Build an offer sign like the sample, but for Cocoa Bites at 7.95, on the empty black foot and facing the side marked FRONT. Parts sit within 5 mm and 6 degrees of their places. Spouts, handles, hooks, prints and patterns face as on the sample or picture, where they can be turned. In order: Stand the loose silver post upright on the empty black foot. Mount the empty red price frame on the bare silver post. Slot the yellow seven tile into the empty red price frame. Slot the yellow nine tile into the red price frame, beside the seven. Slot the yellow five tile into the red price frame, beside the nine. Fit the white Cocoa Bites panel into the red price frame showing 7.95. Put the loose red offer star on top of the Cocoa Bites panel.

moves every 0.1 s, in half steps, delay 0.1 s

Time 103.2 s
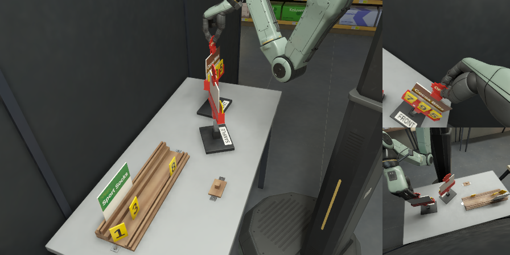C538 R519621556492600504408491538000t520547648i532565650m508564650r486552568e585630498

R500492500
R500486500501500502500
R502488499502500504500
R503496496503502505500
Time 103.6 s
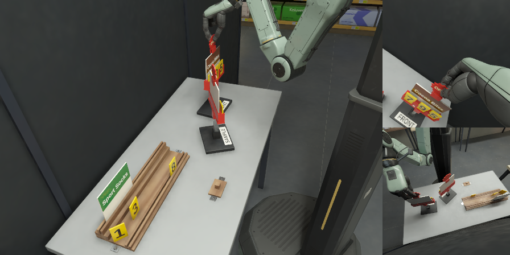C538 R519620556492600504408491538000t520547648i532565650m508564650r486552568e585630499

hold
R500500500
hold
hold
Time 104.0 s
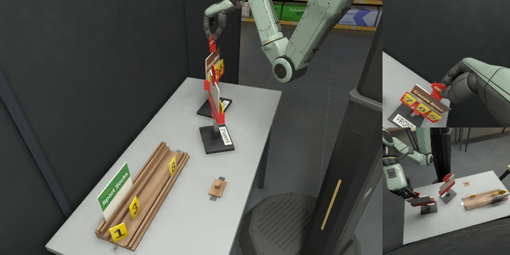C538 R519619555489599505409488539000t520547648i532565650m508564650r486552568e586630498

hold
R500504500
R500510500502500499500
R500512500
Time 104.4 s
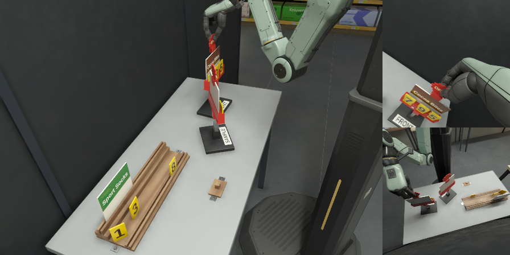C538 R519620556489599505409488539000t520547648i532565650m508564650r486552568e586630497

R500510500
R500510500
R500512500500502500500
R500512500
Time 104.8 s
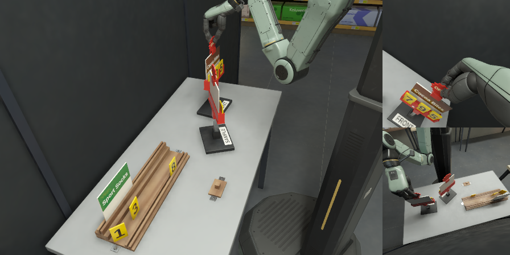C538 R519622556490599506409488539000t520547648i532565650m508564650r486552568e587631496

R500510500500504500500
R500510500
R500510500500504500500
R500506500
